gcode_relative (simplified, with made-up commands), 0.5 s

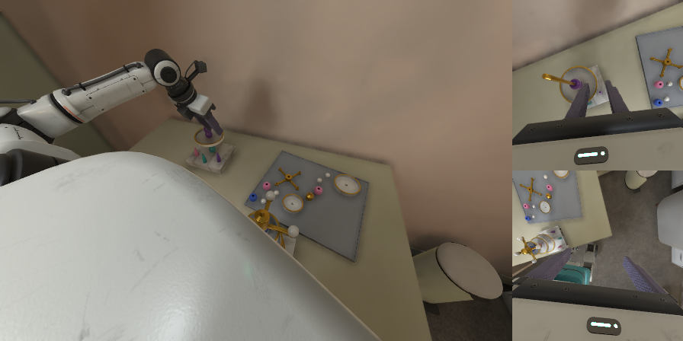R 325 -181 474, 0 0 -100, 0 -100 0, 128. L 394 539 190, 42 9 -90, 21 -98 0, 40. Base. Head 45 49. Camera 125 55 563, 47 46 -75, 70 -71 0

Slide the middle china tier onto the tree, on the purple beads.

T2 G91 G1 X58.8 Y-101.1 Z-27.2 A-0.3 B0.8 C-5.8 S39.8
